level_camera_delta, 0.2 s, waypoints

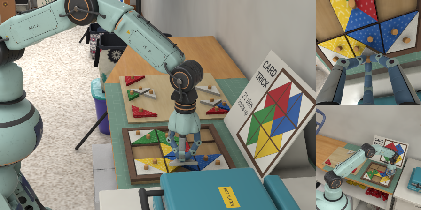R 85 777 1321, 0 100 0, 79 0 -62, 8, tips 0 -13 146, 12 5 146, -8 5 145. Base. Camera 842, 1 42 91, 100 -2 0

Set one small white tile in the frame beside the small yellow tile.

R501508499499500500492t501510495i490491493m508495495
